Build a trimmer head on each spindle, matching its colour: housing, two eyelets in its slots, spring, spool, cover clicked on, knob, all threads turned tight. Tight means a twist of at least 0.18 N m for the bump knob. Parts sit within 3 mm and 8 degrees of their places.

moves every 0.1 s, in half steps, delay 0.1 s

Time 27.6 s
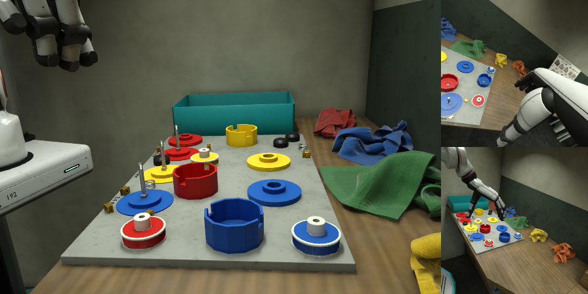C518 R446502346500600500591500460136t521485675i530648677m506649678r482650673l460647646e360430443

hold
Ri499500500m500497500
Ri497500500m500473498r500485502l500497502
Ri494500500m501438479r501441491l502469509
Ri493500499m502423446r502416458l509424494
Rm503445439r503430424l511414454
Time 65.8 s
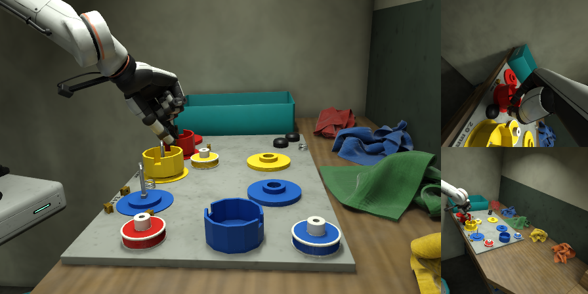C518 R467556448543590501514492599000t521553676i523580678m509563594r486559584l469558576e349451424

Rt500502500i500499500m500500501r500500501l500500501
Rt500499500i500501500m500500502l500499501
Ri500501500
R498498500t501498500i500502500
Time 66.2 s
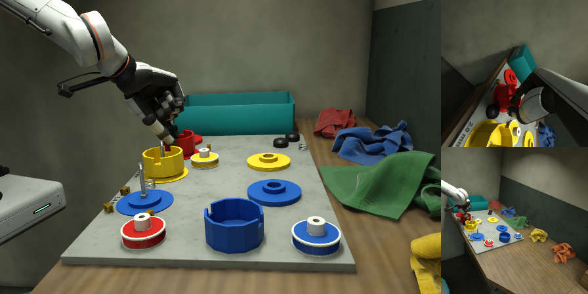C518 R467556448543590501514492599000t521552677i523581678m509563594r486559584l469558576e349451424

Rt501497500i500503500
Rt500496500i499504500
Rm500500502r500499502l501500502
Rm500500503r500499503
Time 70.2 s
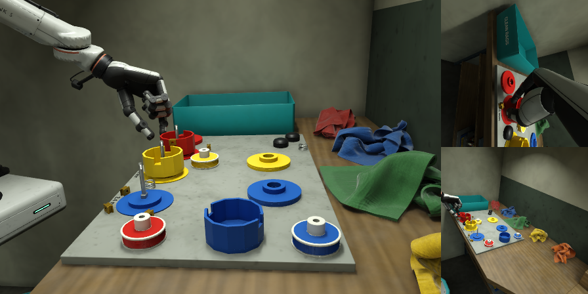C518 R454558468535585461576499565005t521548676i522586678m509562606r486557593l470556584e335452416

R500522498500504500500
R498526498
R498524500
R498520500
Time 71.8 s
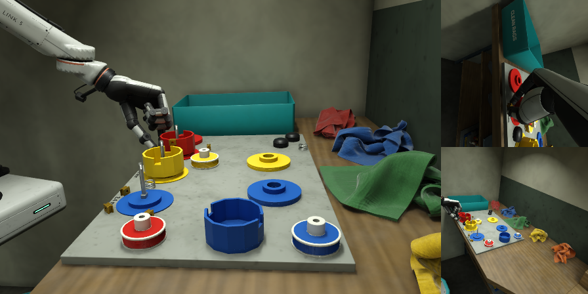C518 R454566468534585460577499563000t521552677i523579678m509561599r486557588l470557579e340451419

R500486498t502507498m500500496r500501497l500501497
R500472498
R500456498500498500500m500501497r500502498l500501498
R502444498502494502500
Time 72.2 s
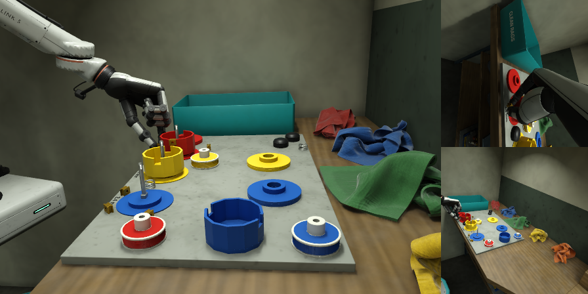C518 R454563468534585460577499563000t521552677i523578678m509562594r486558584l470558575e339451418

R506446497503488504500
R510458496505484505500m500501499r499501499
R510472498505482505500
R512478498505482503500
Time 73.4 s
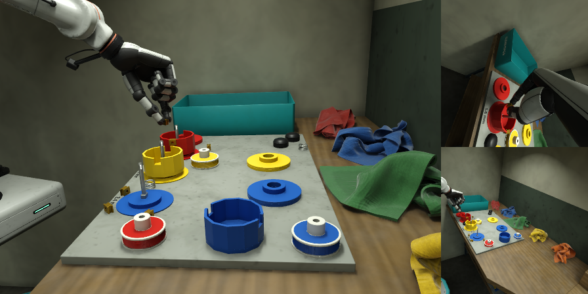C518 R460548468537590477553499585000t521552677i523578678m509564592r485560582l469559574e332452419

R518496499505472507500
R524498498505466509500
R528502498506462511500
R528504498506464511500
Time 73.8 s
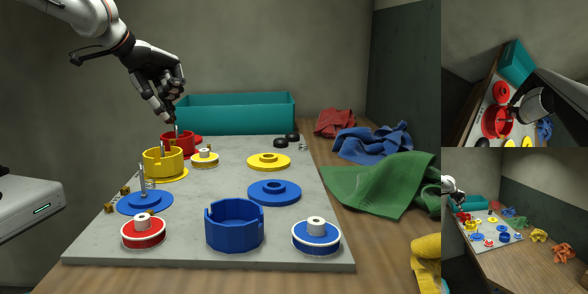C518 R465547469535593490531499595000t521552677i523578678m509564592r485560582l469559574e344451424

R524508496504470510500
R518510497501476508500
R510508496501486506500
R502504498
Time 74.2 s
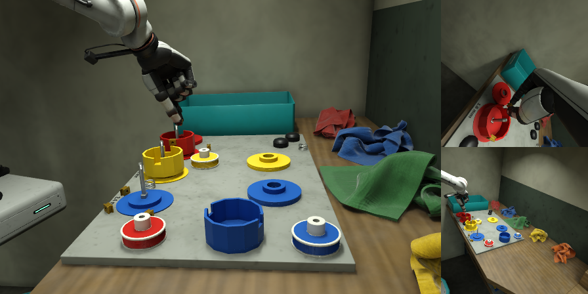C518 R470549469531595498511498599000t521552677i523578678m509564592r485560582l469559574e355451425

hold
R498500498500500500500
hold
hold
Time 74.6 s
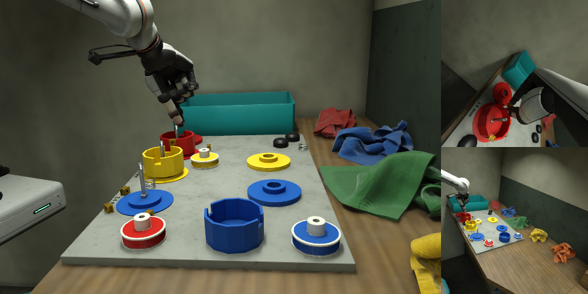C518 R470550469530596499509498600000t521552677i523578678m509564592r485560582l469559574e357451425

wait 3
R498500500498498500500
R498504500
R498506500
R498506498
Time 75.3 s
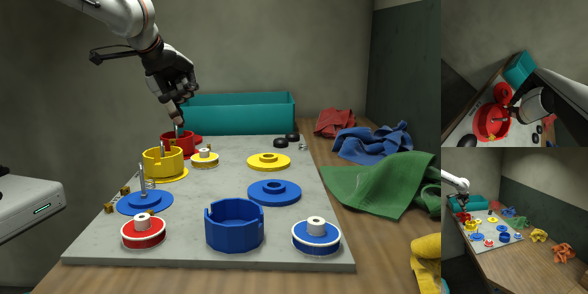C518 R470550469529596499508499600000t521552677i523578678m509564592r485560582l469559574e358451425

R498506498
R500506498
R500504498
R498504498
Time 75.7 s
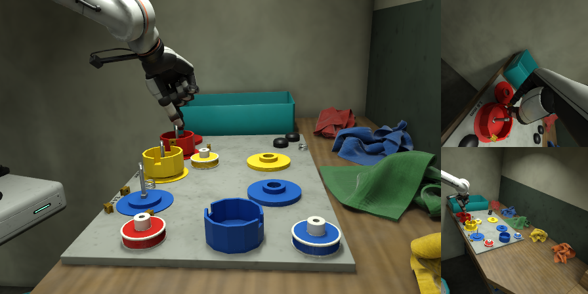C518 R470552469529596499508499600000t521552677i523578678m509564592r485560582l469559574e359451426

R498502498
R500500498500500498500
R502498498
R500498500499500494500
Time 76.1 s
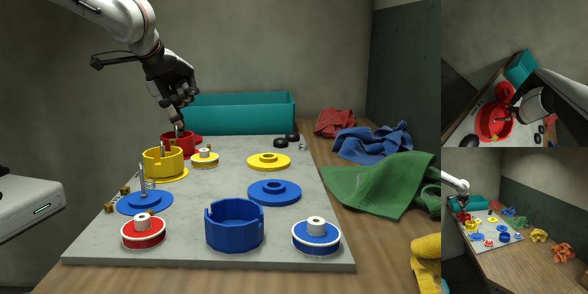C518 R470553469530595498508499600000t521552677i523579678m509564592r485560582l469559574e359451426

R496500501498500484500
R490502500498500476500t503507498i501495498
R486504500498500474500
R486506500498500474500
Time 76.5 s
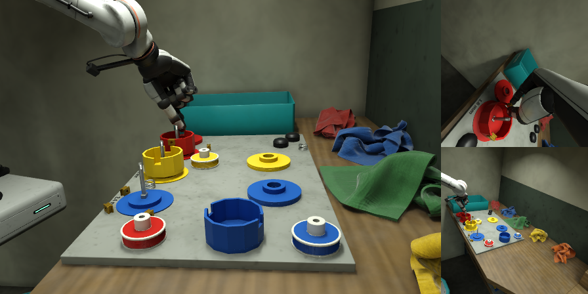C518 R470553469539592497508499600000t521552677i523578678m509564592r485560582l469559574e354451425

R488504500497500480500
R492502499498500486500
R496502499
hold
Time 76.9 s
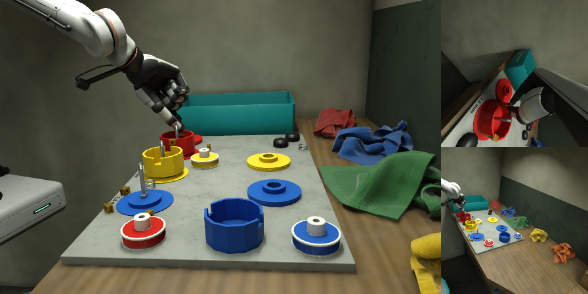C518 R469554469553585495508500600000t522552677i523579678m509564592r485560582l469559574e346451424

hold
hold
R500500498
R500504498
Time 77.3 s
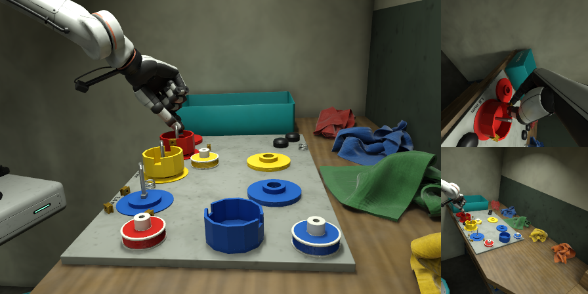C518 R469554469553585495508500600000t522552677i523579678m509564592r485560582l469559574e346451424

R498506498
R498508500
R500506500
R500504498
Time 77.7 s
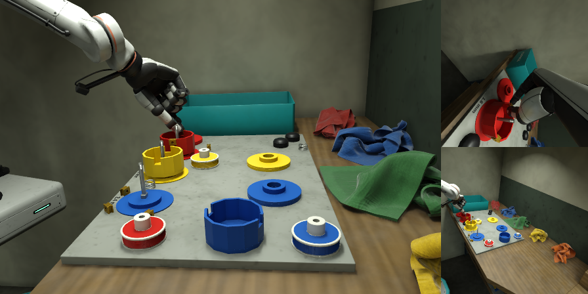C518 R469556469553585495508500600000t522552677i523579678m509564592r485560582l469559574e347451424

hold
R498500498
hold
hold
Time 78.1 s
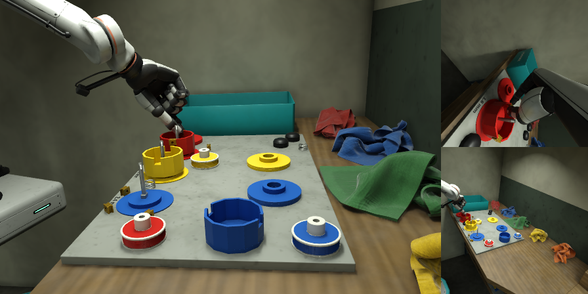C518 R469556469553585495508500600000t522552677i523579678m509564592r485560582l469559574e347451424

hold
R500500498500498500500t500504499i500497499
R500498498t501500500i500499500
Rt500499500i500501500
Rt500498500i500502500
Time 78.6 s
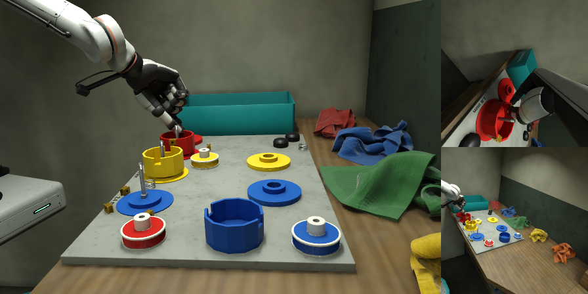C518 R469556469553585496507500600000t522551677i523580679m509564592r485560582l469559574e347451424

R498498498t500498500i500502500
Rt500497500i499503500
Ri499505500m500500501r500500501l500499501
Rm500500503r500497504l500499502
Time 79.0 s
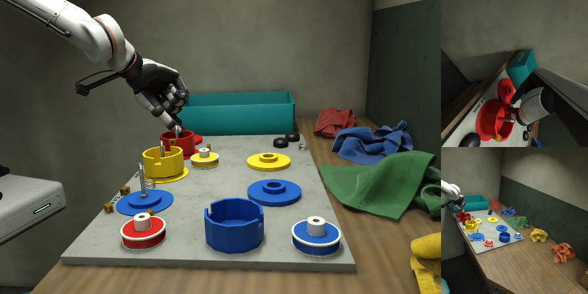C518 R469556469553585496507500600003t521548677i523582678m509564592r485560582l469559574e347451424

Rm500496507r501496505l501496505
R500496500m500497507r501496505l502497505
R498484500m500500504r500500503l502497505
R500470498t500498500i500502500m500500503r500500503l501500502
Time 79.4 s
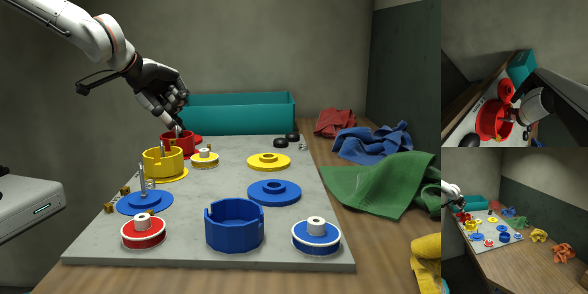C518 R469556469553585496507500600004t521548677i522586678m509560599r487555588l470555579e347451424

R508450497500502502500t500492500i499507500m500500503r500500503l500500503
R523440494501508504500t500489500i499510500m499500503r500500503
R555450491502518512500m499500503l500500502
R585470487503528518500m500501503r500501502l500501502
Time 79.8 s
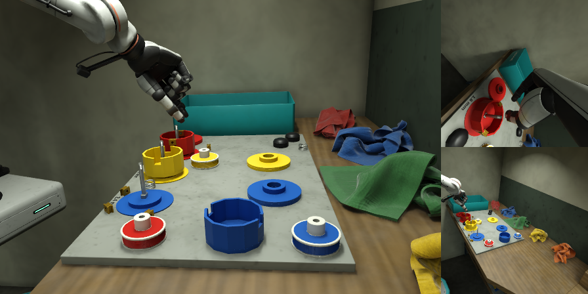C518 R473545468551586494512500599017t521539677i522594678m509561602r486556591l470554583e345451424

R603486484505532519500
R605494484507534517500r499501502
R602500482507534517500
R604502482506534515500
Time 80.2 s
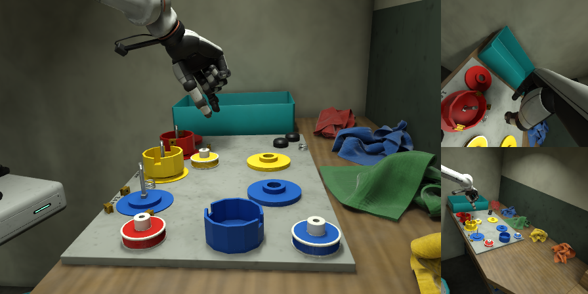C518 R494543465534593487535500594021t521536677i521597678m509562605r486557593l470555584e364452427

R604506482508534515500
R602508482510534513500
R602510480512532512500
R602514480514532512500
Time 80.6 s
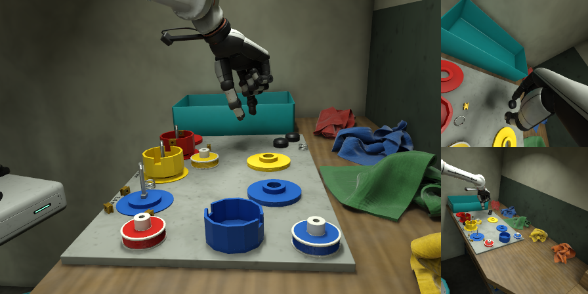C518 R516545461517598487558501581021t521536677i521597678m509562605r485557594l470555584e387460429

R602518480514534510500
R600518481514532510500
R588520482513528508500
R575522484513526504500
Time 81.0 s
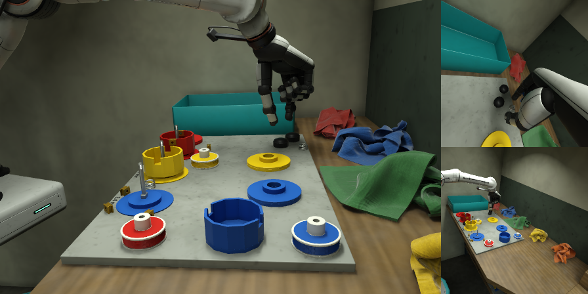C518 R537549457503600495576501565021t521536677i521597678m509562605r485557594l470555584e408475429

R555518489508518501500
R534514495506510499500
R516510498504506499500
R504504497
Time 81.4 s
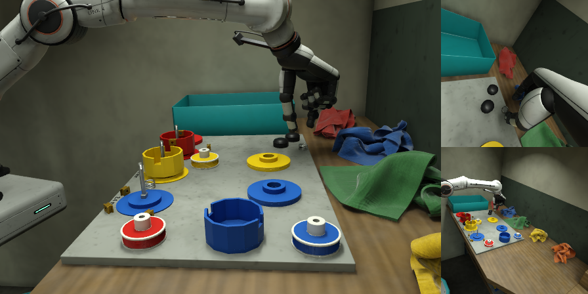C518 R548554456499600501583500556021t521536677i521597678m509562605r485557594l470555584e420488428

R500498498
hold
R498498500500500498500
hold
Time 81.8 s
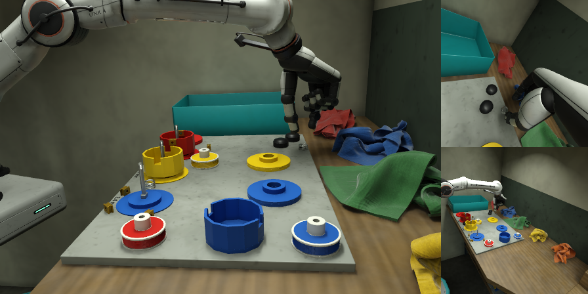C518 R548554455500600501583500555021t521536677i521597678m509562605r485557594l470555584e420489428

hold
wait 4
R496496499
hold
hold
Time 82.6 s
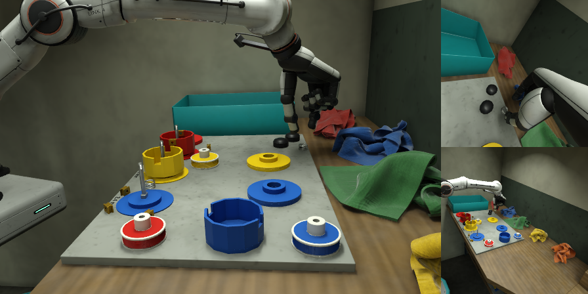C518 R548554456501600501583499555021t521536677i521597678m509562605r485557594l470555584e420488428

hold
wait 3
R498502500
R498508500
R498518500
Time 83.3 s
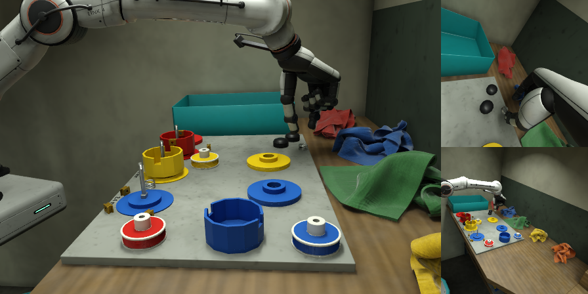C518 R548555456501600501583499555021t521536677i521597678m509562605r485557594l470555584e420488428

R498524500
R498522500
R498518500
R498520498
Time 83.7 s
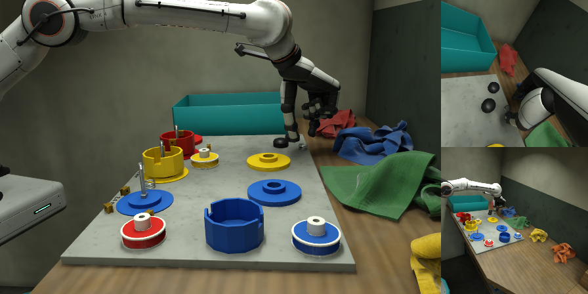C518 R548560456500600501583499555021t521536677i521597678m509562605r485557594l470555584e420489428

R498524498
R498520498
R496510501t500503500i500496500
R496504499t500506500i500493500
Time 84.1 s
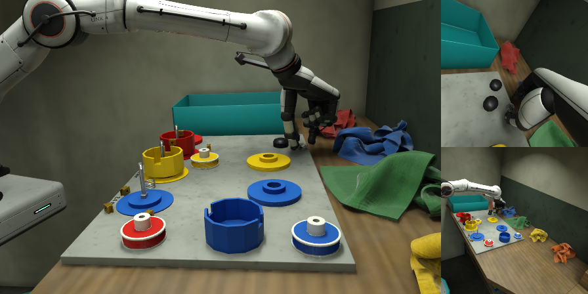C518 R548564456500600501583499555021t521536677i521597678m509562605r485557594l470555584e421489428

R498502498500498500500
Rt500505500i501493500
R498498500500502500500t500504500i501493500
Rt500504500i501493500
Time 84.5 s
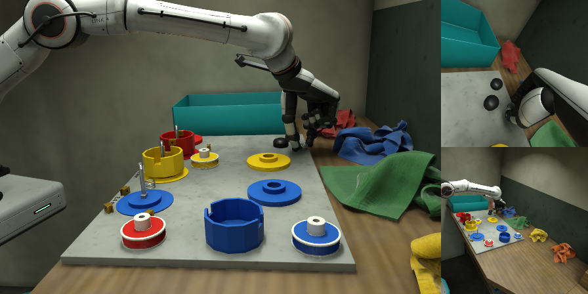C518 R548565456500600501583499555010t522544677i522588679m509562605r485557594l470555584e421490428

Rt500504500i500498499
Rt500502499i500496499
Rt500506498i500493498m500500498r500501497l501500498
Rt500506498i501491498m500499495r500500496l501501496
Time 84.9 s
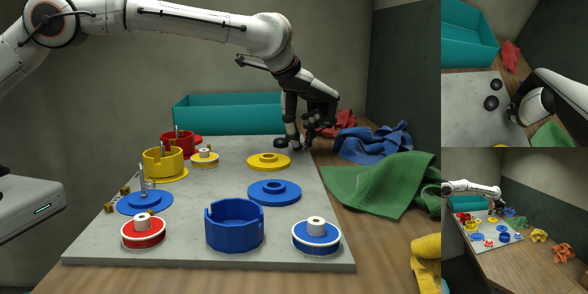C518 R548565456500600501584499555008t522544677i522585679m509562605r486557593l470556584e421489428

Rt500507498r500500496
Rm500500495r500500496l501501496
Rm500500495r500501496l501501497
R498496498r500501496l500501497
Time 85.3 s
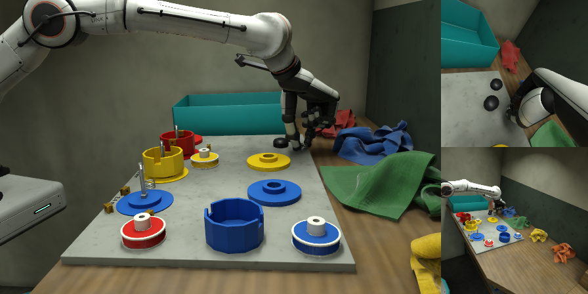C518 R548565456500600501583499555007t521545676i522584678m509562599r486557588l470557580e421489428

R496484499m500500496r500501496l500501497
R492472499m500500496r500501496l500501497
R476460500
R454454501t501507499m500501497r500502498l500500498
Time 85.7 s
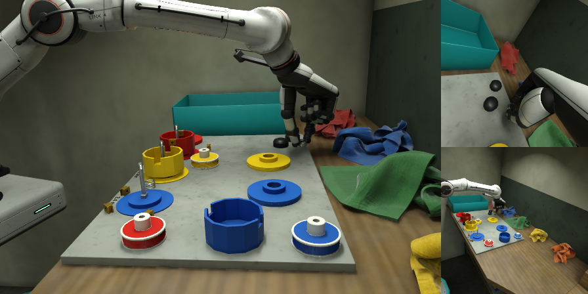C518 R547562456500600501584499555007t521545676i522584678m510562594r486558583l469558576e420488428

R430452503
R413458503
R409464502
R407468502
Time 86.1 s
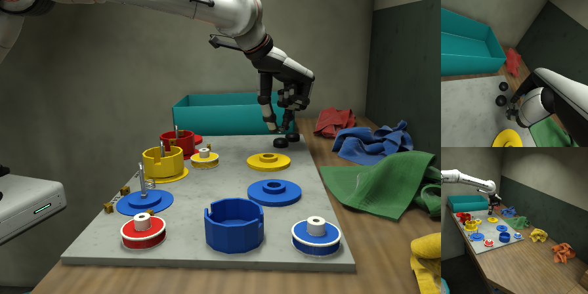C518 R532553457502600501584498555008t521544677i522584678m510563592r486560582l469558574e407473428

R403472503
R404474505
R404476505
R403480503
